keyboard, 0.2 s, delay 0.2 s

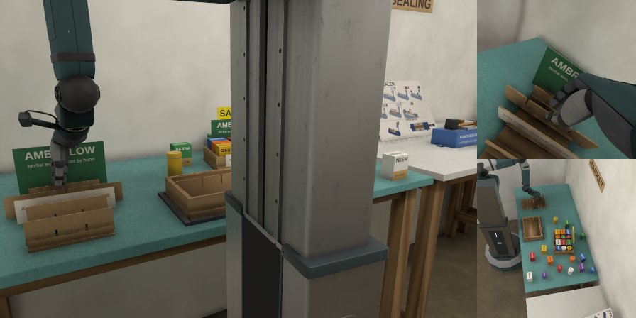R -413 242 755, -17 98 -9, -47 0 88, 12, tips 15 33 124, 21 60 125, 4 61 125. Base. Camera 322, 0 25 97, 100 0 0

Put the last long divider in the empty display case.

> f5 x1
